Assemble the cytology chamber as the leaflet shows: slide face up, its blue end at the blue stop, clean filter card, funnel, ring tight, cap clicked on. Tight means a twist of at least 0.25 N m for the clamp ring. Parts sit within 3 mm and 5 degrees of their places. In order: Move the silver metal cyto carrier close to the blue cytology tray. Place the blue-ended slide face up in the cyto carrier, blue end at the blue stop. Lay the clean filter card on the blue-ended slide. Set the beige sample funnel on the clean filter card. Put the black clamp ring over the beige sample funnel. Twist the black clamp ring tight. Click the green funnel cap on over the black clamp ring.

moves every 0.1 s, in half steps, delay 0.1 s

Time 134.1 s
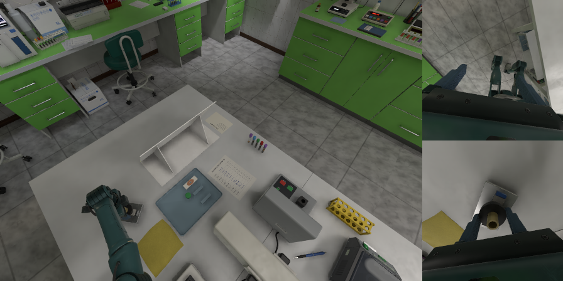C555 R411700295500600500459500591055e455636235 L268637245500600500599500511110e214612201

R500500500500614500500e498494501
R500502500500614500500
R500502500500614500500
R500502500500614500500e498494501
R500502500500614500500
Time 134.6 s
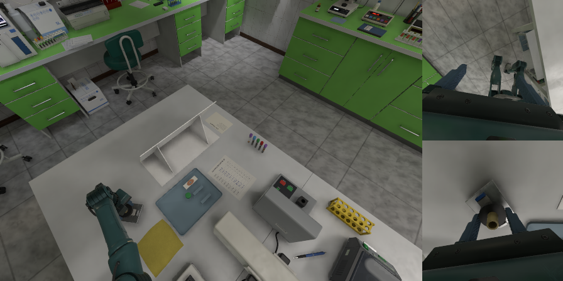C555 R411700295500600500559500580055e455636235 L268637245500600500599500511110e214612201

R500502500500614500500
R500502500500614500500
R500502500500614500500e497494502
R500502500500614500500
R500502500500614500500
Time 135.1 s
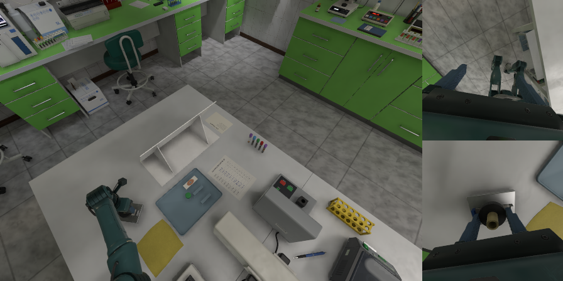C555 R411700295500600500599500487055e455635235 L268637245500600500599500511110e214612201

R500502500500614500500
R500502500500614500500e498494501
R500502500500614500500
R500502500500614500500
R500502500500614500500e498496501
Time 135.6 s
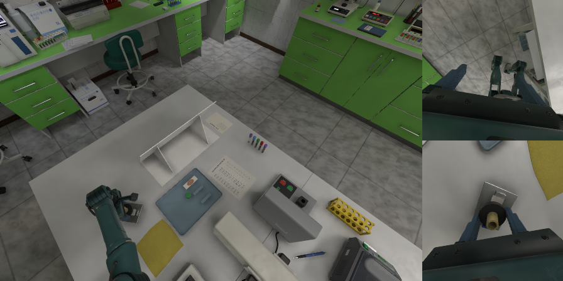C555 R411700295500600500537500407055e455634235 L268637245500600500599500511110e214612201

R500502500500614500500
R500502500500602500500
R500502500500584500500e498496501
R500502500500556500500
R500502500500526500500
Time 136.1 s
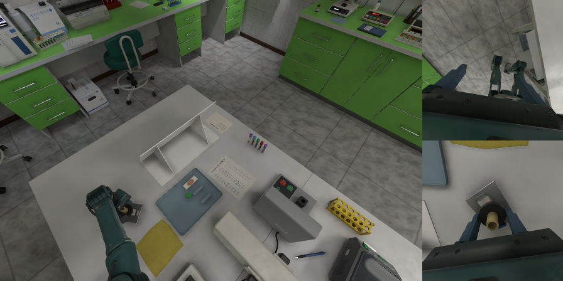C555 R411700295500600500447500415055e454633235 L268637245500600500599500511110e214612201

hold
hold
R500502500500498500511
hold
hold
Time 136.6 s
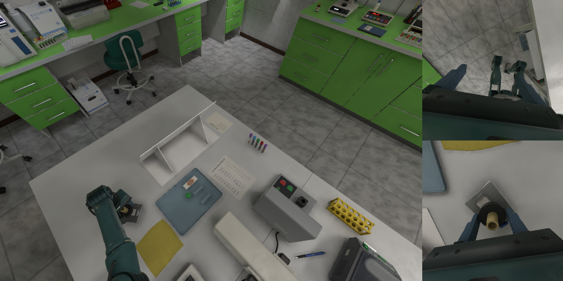C555 R411701295500600500445500417062e454633235 L268637245500600500599500511110e214612201

hold
R500500500500496500500
R500500500500472500500
R500500500500444500500
R502500499500416500500e498498501
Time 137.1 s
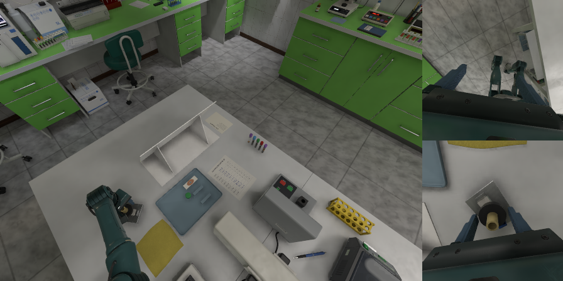C555 R411701295500600500457500410066e454633235 L268637245500600500599500511110e214612201

R502500499500396500500
R500498500500388500500
R500500500500386500500
R500500500500386500500
R500500500500386500500e500500500
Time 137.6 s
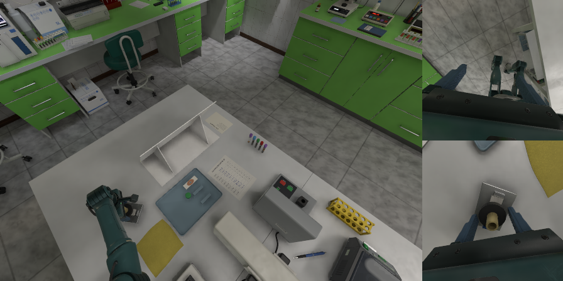C555 R411701295500600500560500420066e455634235 L268637245500600500599500511110e214612201

R500500500500386500500
R498500501500386500500
R500500500500386500500
R501500502500384500500e500500500
R500498500500384500500
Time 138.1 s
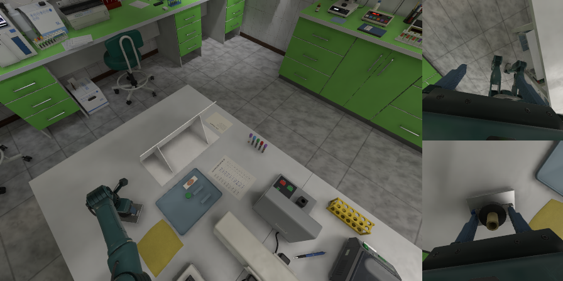C555 R411701295500600500600500503066e455635235 L268637245500600500599500511110e214612201

R500498500500386500500
R502500499500386500500
R500500500500386500500e500500500
R500500500498386501500
R498500501498386501500
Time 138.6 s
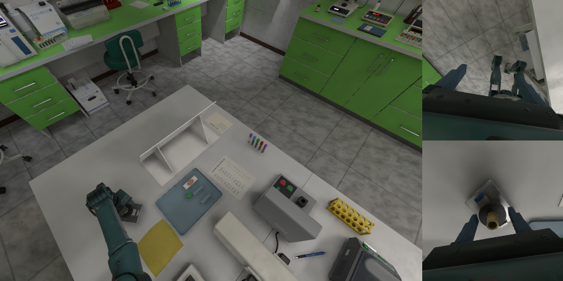C555 R411700295500600500535500594066e455636235 L268637245500600500599500511110e214612201

R500502500500386500500
R500500500501384502500e500500500
R500500500500384500500
R500500500500390500500
R500500500500410500500
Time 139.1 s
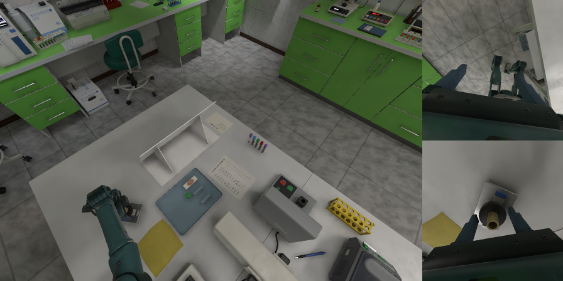C555 R411701295500600500435500576066e455637235 L268637245500600500599500511110e214612201

R500500500500436500480
R500500500500466500500
R500500500500488500500
hold
R502500499500506500500
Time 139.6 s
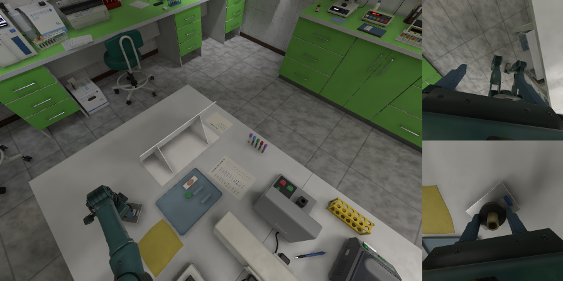C555 R411701295500600500415500553055e455637235 L268637245500600500599500511110e214612201

R500500500500528500500
R500500500500554500500e498494501
R500500500500584500500
R500500500500604500500
R502500499500612500500e498496501
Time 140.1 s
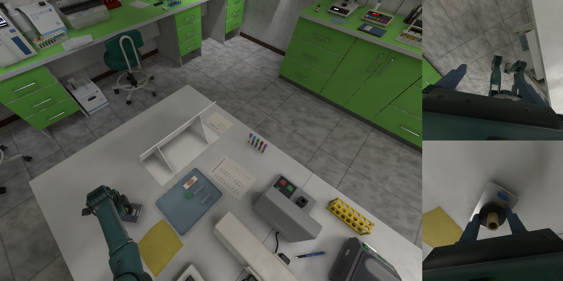C555 R411701295500600500450500586055e455637235 L268637245500600500599500511110e214612201

R502500499500612500500
R500500500500612500500
R500500500500614500500e498494501
R500500500500614500500
R500500500500614500500
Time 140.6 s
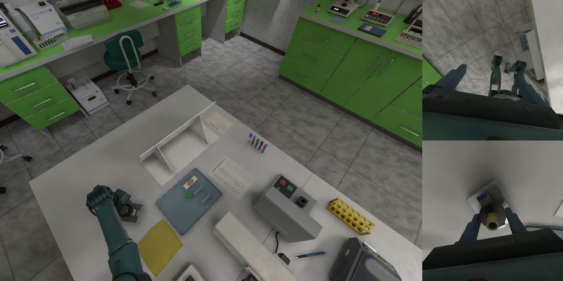C555 R411701295500600500550500586055e455636235 L268637245500600500599500511110e214612201

R500500500500614500500
R502500499500614500500e497492502
R500500500500614500500
R500500500500614500500
R500502500500614500500
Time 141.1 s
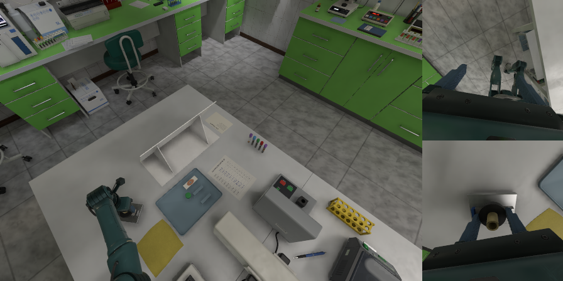C555 R411701295500600500600500498055e455635235 L268637245500600500599500511110e214612201

R500502500500612500500e498494501
R502502499500612500500
R500502500500614500500
R500502500500614500500
R500502500500614500500e499490498
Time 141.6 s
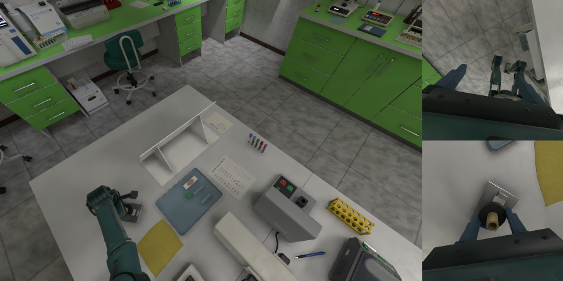C555 R411701295500600500538500408055e455634235 L268637245500600500599500511110e214612201

R500502500500614500500
R500502500500610500500
R500502500500594500500
R500502500500572500500
R502502499500540500500
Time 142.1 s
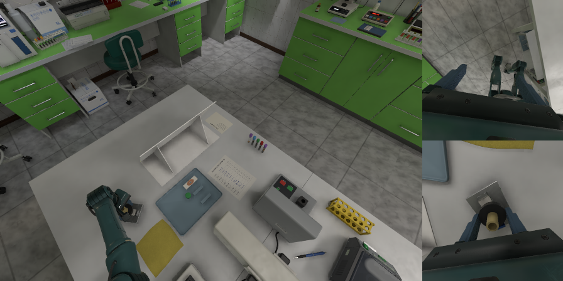C555 R411701295500600500456500410055e454633235 L268637245500600500599500511110e214612201

hold
R500502500500502500500
hold
hold
R500502500500500500511
hold
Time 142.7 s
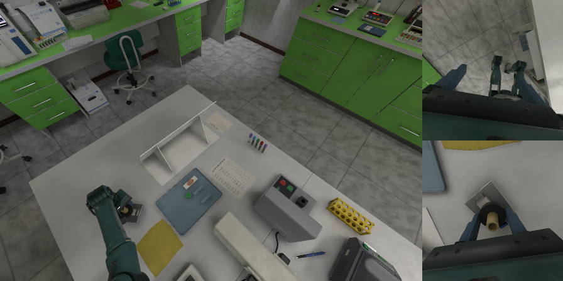C555 R411701295500600500445500416055e454633235 L268637245500600500599500511110e214612201

hold
hold
R500498500500494500500
R500498500500472500500
R500500500500446500500e498496501
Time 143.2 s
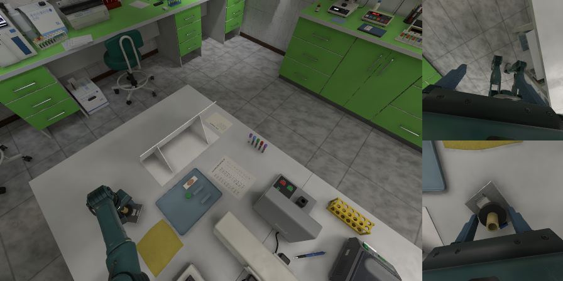C555 R411701295500600500453500412066e454633235 L268637245500600500599500511110e214612201

R500500500500418500500
R500500500500398500500
R500500500500388500500
R500500500500386500500
R500498500501386502500e500500500
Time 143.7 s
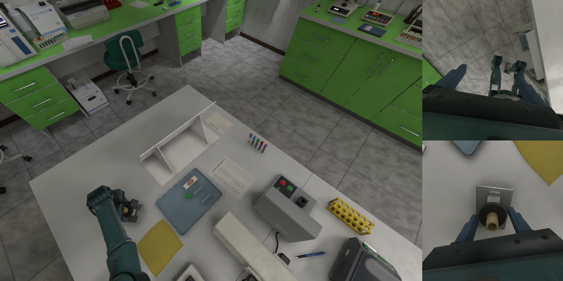C555 R411701295500600500542500409066e455634235 L268637245500600500599500511110e214612201

R500500500500386500500
R500500500500388500500
R500500500500388500500
R501500502500388500500e500500500
R500500500500386500500
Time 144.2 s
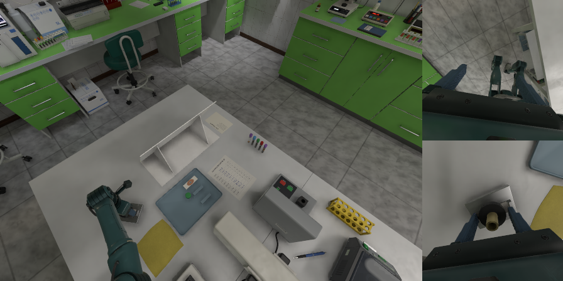C555 R411701295500600500600500491066e455635235 L268637245500600500599500511110e214612201

R500498500500386500500
R502500499500386500500
R500500500500386500500e500500500
R500500500500388500500
R498500501500388500500
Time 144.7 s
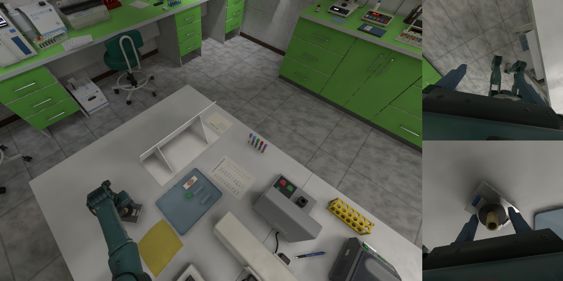C555 R411701295500600500564500577066e455636235 L268637245500600500599500511110e214612201

R500502500498386501500
R500500500498386501500e500500500
R500500500500388500500
R500498500501388502500
R500500500500390500500
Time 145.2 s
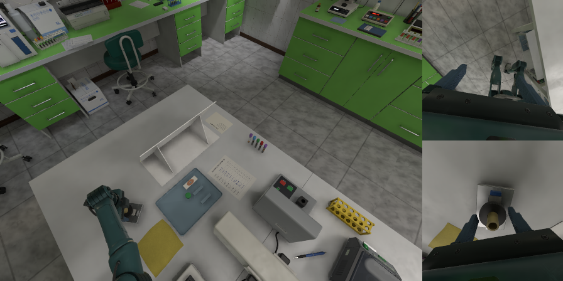C555 R411701295500600500456500590066e455637235 L268637245500600500599500511110e214612201

R500500500500410500500
R500500500500436500480e498496501
R502500499500466500500
R500500500500488500500
hold
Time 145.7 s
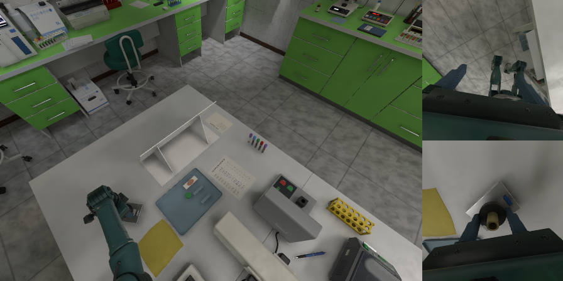C555 R411701295500600500418500557056e455637235 L268637245500600500599500511110e214612201

R502500499500506500500
R502500499500528500500
R502500499500556500500
R500500500500586500500
R500502500500608500500e498494501
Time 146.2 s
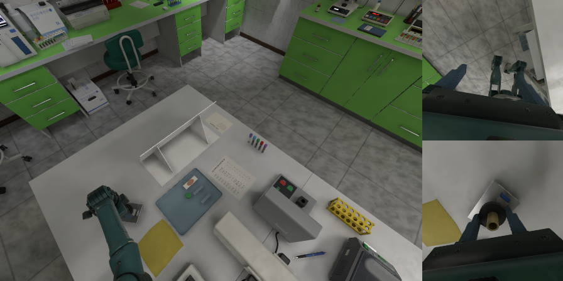C555 R411701295500600500437500577055e455637235 L268637245500600500599500511110e214612201

R500502500500616500500
R500502500500616500500
R500502500500618500500
R500502500500618500500e498494501
R500504500500618500500
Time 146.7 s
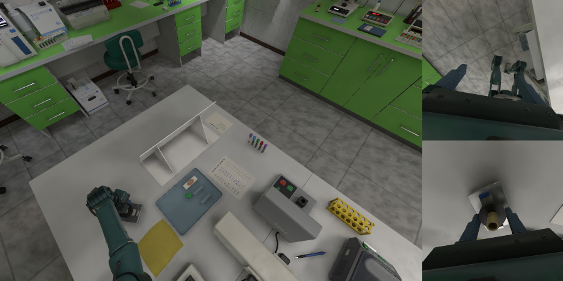C555 R411701295500600500548500587055e455636235 L268637245500600500599500511110e214612201

R500504500500618500500
R500504500500618500500
R500504500500618500500e497492502
R500504500500618500500
R500506500500618500500
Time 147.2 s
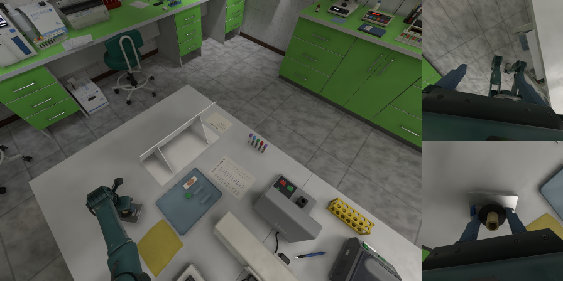C555 R411701295500600500600500508055e455635235 L268637245500600500599500511110e214612201

R500506500500618500500
R501506502500618500500e498496501
R503506501500618500500
R503508501500616500500
R502508499500604500500
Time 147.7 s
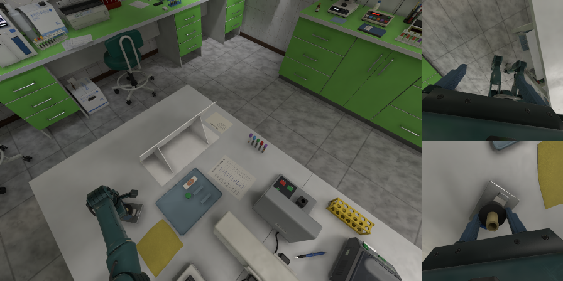C555 R411701295500600500552500415055e455634235 L268637245500600500599500511110e214612201

R502508499500590500500e498496501
R502508499500572500500e501494497
R502508499500556500500e500498500
R502506499500542500500
R502506499500530500500
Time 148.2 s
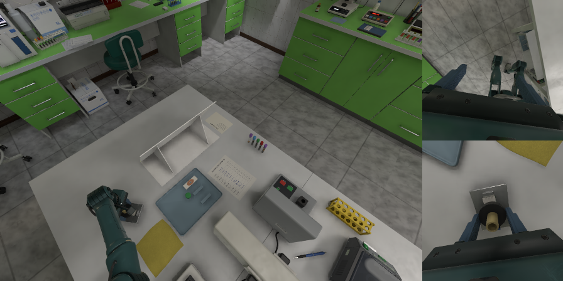C555 R411701295500600500488500401055e454633235 L268637245500600500599500511110e214612201

R502506499500518500500
hold
hold
R502506499498506501513
hold
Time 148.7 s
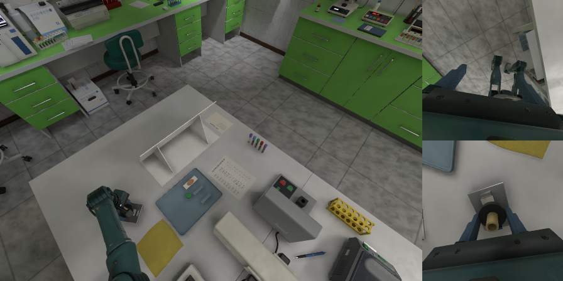C555 R411702295500600500479500402055e454633235 L268637245500600500599500511110e214612201

hold
hold
R500498500
hold
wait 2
R500494500
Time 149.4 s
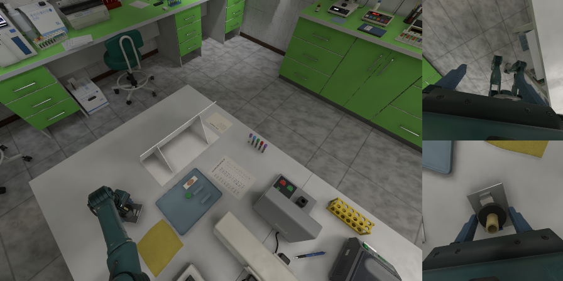C555 R411702295500600500477500403068e455633235 L268637245500600500599500511110e214612201

R500486500
R500472500
R501460502500498500500
R504448502502496499500
R514446503501492497500
